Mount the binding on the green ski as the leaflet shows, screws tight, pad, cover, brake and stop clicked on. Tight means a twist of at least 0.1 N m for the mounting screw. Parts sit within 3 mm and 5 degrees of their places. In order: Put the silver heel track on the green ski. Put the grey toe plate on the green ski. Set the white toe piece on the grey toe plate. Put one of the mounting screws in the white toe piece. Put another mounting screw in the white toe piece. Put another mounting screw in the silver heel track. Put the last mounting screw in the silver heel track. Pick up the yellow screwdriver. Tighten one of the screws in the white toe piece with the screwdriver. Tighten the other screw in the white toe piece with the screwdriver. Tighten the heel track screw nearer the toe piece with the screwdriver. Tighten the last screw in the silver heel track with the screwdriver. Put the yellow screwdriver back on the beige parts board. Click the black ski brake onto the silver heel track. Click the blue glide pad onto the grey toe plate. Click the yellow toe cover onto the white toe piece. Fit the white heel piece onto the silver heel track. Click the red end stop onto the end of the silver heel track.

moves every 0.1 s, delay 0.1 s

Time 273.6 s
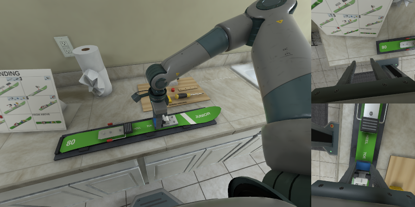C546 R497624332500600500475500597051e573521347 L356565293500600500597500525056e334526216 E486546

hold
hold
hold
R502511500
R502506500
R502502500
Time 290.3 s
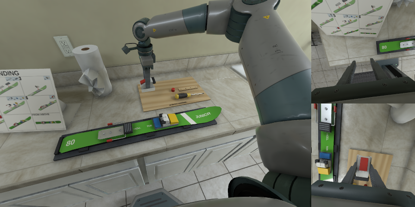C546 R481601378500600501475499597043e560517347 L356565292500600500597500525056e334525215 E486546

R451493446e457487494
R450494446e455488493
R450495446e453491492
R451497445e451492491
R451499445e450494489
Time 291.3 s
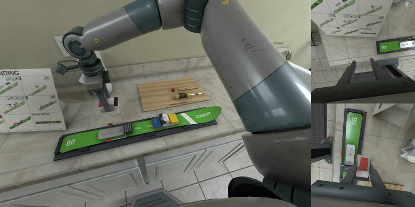C546 R441599334500600501475500597043e523509339 L357565293500600500597500525056e335525215 E486546

R453518448e444512479
R458525453e448516480
R465533461e454521483
R475534472e465521488
R486530483
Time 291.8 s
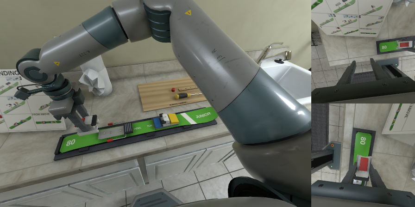C546 R422608314500600501475500597043e502513331 L357565293500600500597500525056e335525216 E486546

R494520492
R499511496
hold
R501499499500499500500
hold
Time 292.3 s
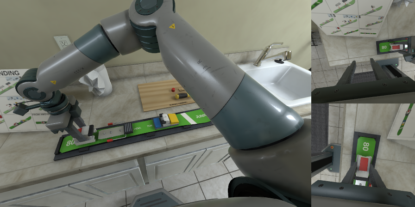C546 R418617310500600500475500597043e496518329 L357565293500600500597500525056e335525215 E486546

R501498499
hold
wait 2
R502504500
R503509502500501501500
R508511503
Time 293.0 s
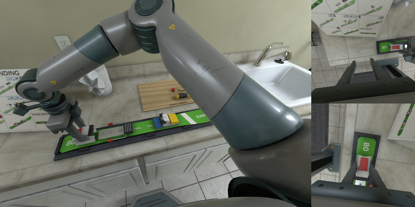C546 R418617310500600500475500597043e496518329 L357565293500600500597500525056e335525216 E486546

R513508503
R516504503
R517501503
R513501503
hold
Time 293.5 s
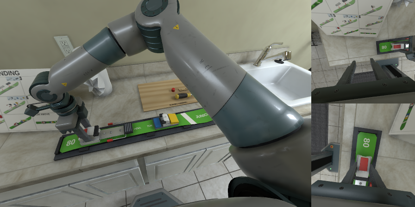C546 R422620312499600500475500597043e499519332 L357565293500600500597500525056e335525216 E486546

hold
hold
hold
hold
R509501502
R518500504500500500500
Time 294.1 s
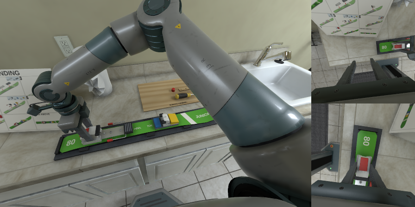C546 R424620312499600500475500597043e500519332 L357565293500600500597500525056e335525216 E486546

R529500507
R537499508
R542499509
R543499510
R538500508e528491509
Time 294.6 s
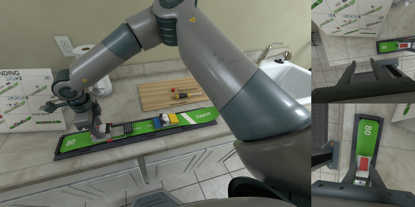C546 R435620315499600500475500597043e509516336 L357565293500600500597500525056e335525216 E486546

R530500506e521493506
R522500504e515496504
R518500503
R515500503
R514500503
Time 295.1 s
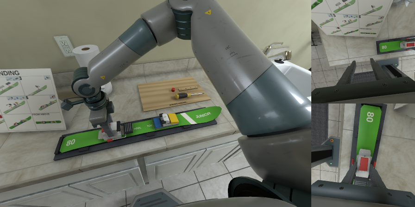C546 R446620318500600500475500597043e518513339 L357565293500600500597500525056e335525215 E486546

hold
R506500501
hold
hold
hold
hold
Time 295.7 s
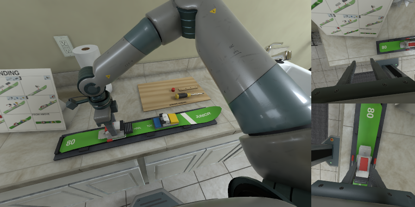C546 R449620319500600500475500597043e521513340 L357565293500600500597500525056e335525215 E486546

R501500499500500500515
hold
hold
hold
R501494499
R501485499
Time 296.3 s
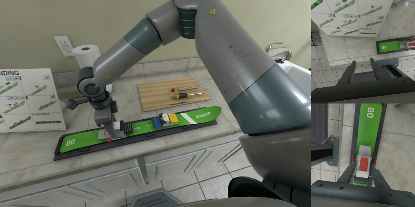C546 R449620318500600500475500597058e521513340 L357565293500600500597500525056e335525215 E486546

R503470501
R505454503
R513451512
R526460526
R539476539e547494508
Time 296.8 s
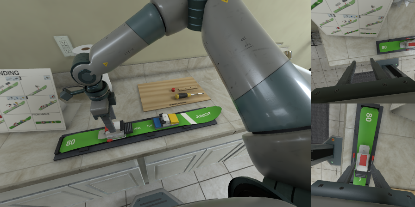C546 R450608320500600500475500597058e526507339 L357565293500600500597500525056e335525215 E486546

R546490547e552502511
R549499550e551507511
R549505550
R548507549
R548509549
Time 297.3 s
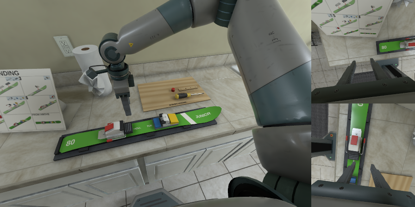C546 R466603338499600500475500597058e547507343 L357565293500600500597500525056e335525215 E486546

R548510549501500500480
R548511550
R549512549e538517503
R548512550e535517502
R548514549e532517501
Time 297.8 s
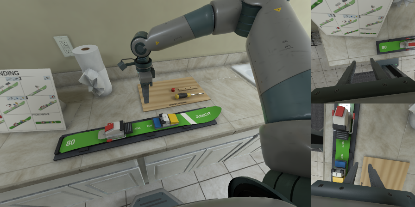C546 R485607358499600500475500597038e566514345 L356565293500600500597500525056e334525215 E486546

R547514549
R548514549
R548515549
R548515548
R548516548
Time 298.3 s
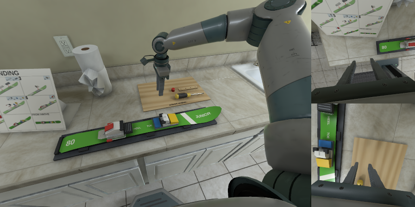C546 R503613379499600500475500597038e579522346 L356565292500600500597500525056e334525215 E486546

R546516546e513519502
R543515544
R536512537
R527509527
R517505516
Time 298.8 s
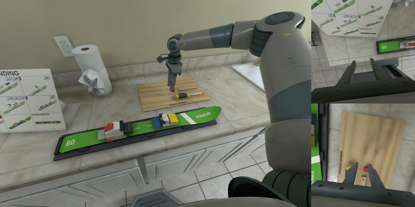C546 R521620398499600500475500597038e585529346 L356565292500600500597500525056e334525215 E486546

hold
hold
R501499500
hold
hold
hold
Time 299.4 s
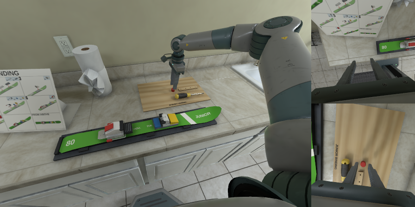C546 R525621402500600500475500597038e586531346 L356565292500600500597500525056e334526215 E486546

hold
hold
R500499499
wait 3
R501505499
R501511499
R501518499
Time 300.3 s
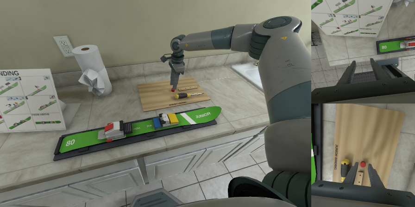C546 R524622402500600500475500597038e586531346 L356565292500600500597500525056e334525215 E486546

R501521499
R501519499500499500500
R501515499
hold
R501504499500500500500
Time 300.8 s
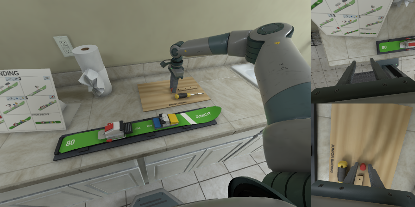C546 R524629402500600500475500597038e585535347 L356565292500600500597500525056e334525215 E486546

hold
R501499499500500500462
R501499499
hold
hold
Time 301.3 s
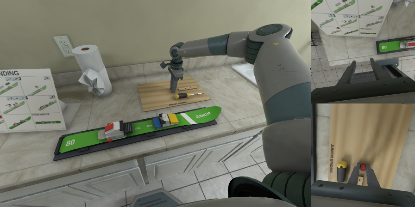C546 R524630402500600500475500597023e585536348 L356565292500600500597500525056e334525215 E486546

R501497500
R501489499
R500478499
R495463493e497479497
R488452486
R477450476
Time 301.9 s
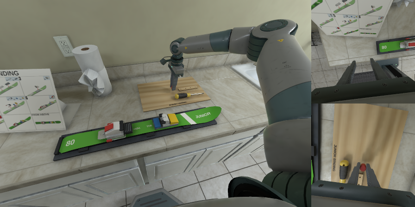C546 R523623401500600500475500597023e586533347 L356565292500600500597500525056e334526215 E486546

R467455466
R459464459
R455471456
R453476454e474477499
R452480452499500500500
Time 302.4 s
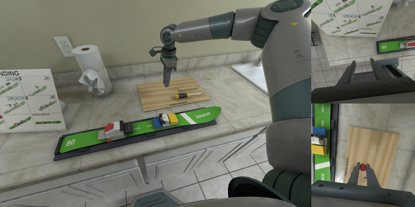C546 R509607387500600501475499597023e582522345 L356565292500600500597500525056e334526215 E486546

R452483451
R452486451
R451488451
R451490451e460485500
R451491451e457484498
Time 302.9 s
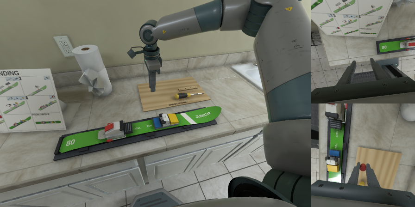C546 R489600368500600500475500597023e570513344 L356565292500600500597500525056e334525215 E486546

R451493451
R450495451
R450496451
R450498451
R451500451
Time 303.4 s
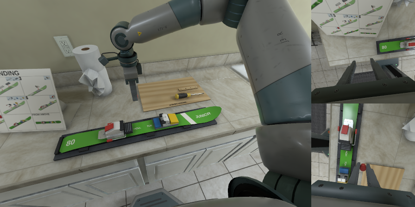C546 R468598348501600500475500597023e552507343 L356565292500600500597500525056e335525215 E486546

R451502451e445494490
R451505451
R451508451
R451513451
R453520453
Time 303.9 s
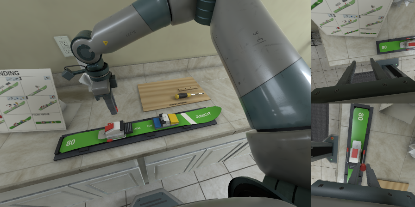C546 R448600329501600500475500597023e530505339 L357565293500600500597500525056e335525215 E486546

R457528457
R468536468
R480540479e466521495
R492536489
R498527496
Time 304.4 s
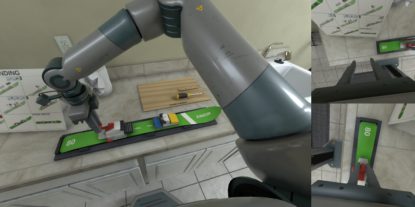C546 R434613315501600500475500597023e510511334 L357565293500600500597500525056e335525216 E486546

R501515498
R502507499
hold
hold
hold
hold
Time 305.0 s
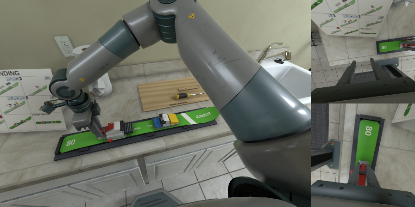C546 R433619314500600500475500597023e507514335 L357565293500600500597500525056e335525215 E486546

R505500501
R508502503
R508505503
R506507502
R503508500
R502508500
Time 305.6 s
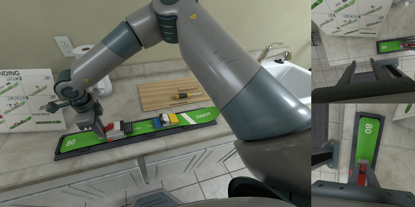C546 R435621315500600500475500597023e509515335 L357565293500600500597500525056e335525215 E486546

R501507499
hold
hold
hold
hold
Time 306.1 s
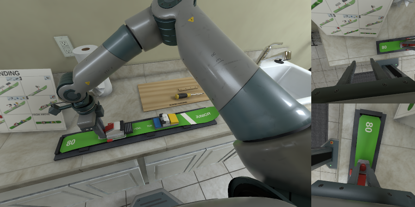C546 R435623315500600500475500597023e508516336 L357565293500600500597500525056e335525216 E486546

R501505500
R501508500
R501512500
R501515500
R501516500
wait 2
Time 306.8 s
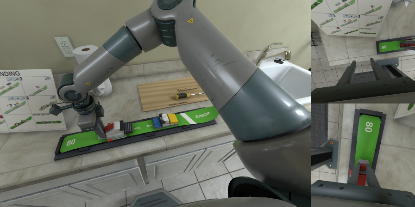C546 R435623316500600500475500597023e507517337 L356565293500600500597500525056e334525216 E486546

hold
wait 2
R500509500
R500505500
R500501499
R500499499
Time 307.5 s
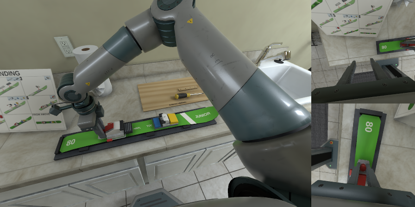C546 R435623316500600500475500597023e507517337 L356565293500600500597500525056e334525216 E486546

R500498499
hold
hold
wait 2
R500498500500500500515
hold
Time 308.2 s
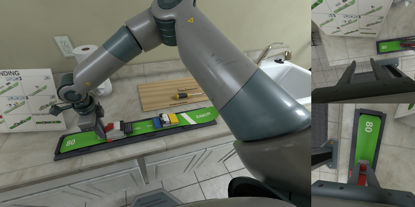C546 R435623315500600500475500597023e508516336 L357565293500600500597500525056e335525215 E486546

hold
hold
R502495499
R502487499
R503473499
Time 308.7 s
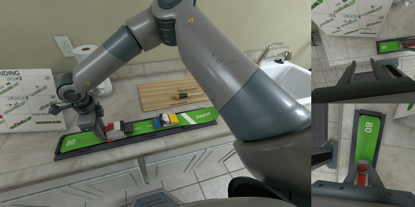C546 R435623315500600500475500597038e508516336 L357565293500600500597500525056e335525215 E486546

R504458500
R509447503e518472494
R516442507
R524443510
R531446514
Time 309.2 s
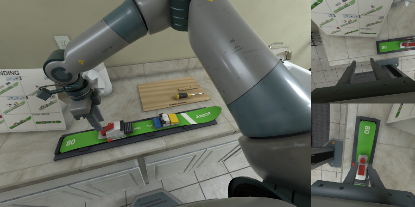C546 R437607316500600500475500597038e514507334 L357565293500600500597500525056e335525215 E486546

R535452516
R536458517
R532468515
R525478511
R516487506
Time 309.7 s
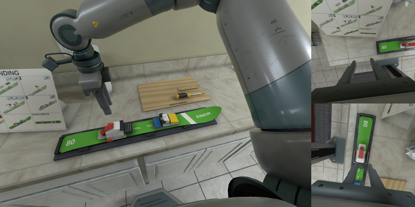C546 R451587323500600500475500597038e531498335 L357565293500600500597500525056e335525215 E486546

hold
hold
hold
hold
hold
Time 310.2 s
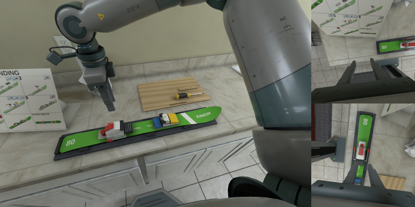C546 R453585325500600500475500597038e536496335 L357565293500600500597500525056e335525215 E486546

hold
hold
R502499499
hold
hold
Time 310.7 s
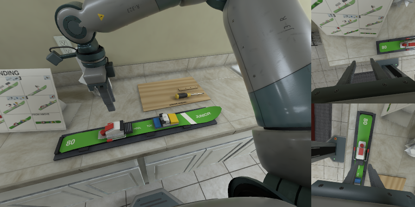C546 R453585325500600500475500597038e535496335 L357565293500600500597500525056e335525215 E486546

done
